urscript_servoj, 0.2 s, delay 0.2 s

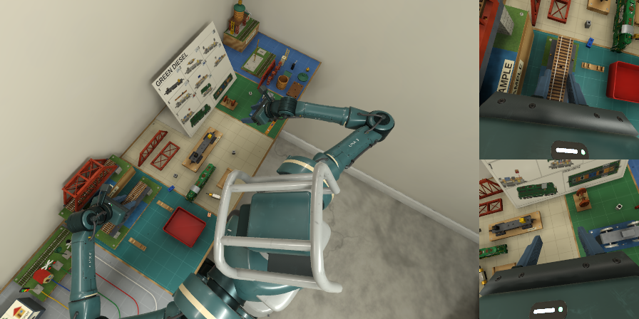R joints 70 109 -79 132 -107 42 25, 386 -410 149, 64 8 -76, 13 -99 1, 70. L joints 57 49 -59 96 -85 68 -45, 499 153 81, 10 -60 -80, -99 -16 0, 31. Torso joints 416. Base. Camera 93 166 1057, 19 -39 -90, -77 -63 11
servoj([1.2240, 1.8961, -1.3850, 2.3049, -1.8719, 0.7329, 0.4344]) # right
rq_move(93) # right
servoj([0.9878, 0.8600, -1.0291, 1.6684, -1.4884, 1.1941, -0.7878]) # left
rq_move(184) # left
set_torso([0.416])
set_base([0.000, 0.000, 0.0000])

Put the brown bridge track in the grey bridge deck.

servoj([0.9723, 0.8566, -1.0340, 1.6597, -1.4958, 1.1804, -0.8000]) # left
rq_move(197) # left
